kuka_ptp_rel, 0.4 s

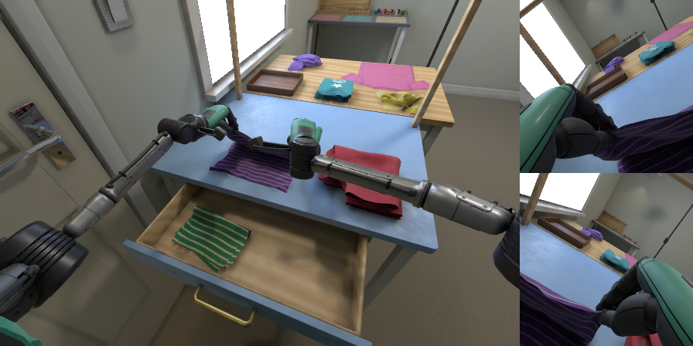R joints 81 11 -92 74 3 -59 98, 684 70 881, 52 14 -84, 85 -6 52, 0, tips 12 40 125, 17 49 125, 4 49 126, -13 47 122, -27 49 109. L joints 44 37 -28 77 47 -29 6, 721 267 876, 50 -20 -85, -85 11 -52, 0, tips 14 -44 125, 22 -54 126, 4 -52 126, -13 -47 122, -28 -49 109. Torso joints 223. Base. Head 14 36. Camera 150 22 1277, 69 20 -69, 24 -97 -4

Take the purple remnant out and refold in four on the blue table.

R: PTP_REL {A1 -1.24, A2 0.55, A3 -1.59, A4 2.80, A5 0.27, A6 -1.92, A7 1.52}
L: PTP_REL {A1 -3.59, A2 1.85, A3 0.47, A4 2.93, A5 -0.52, A6 -0.34, A7 1.02}
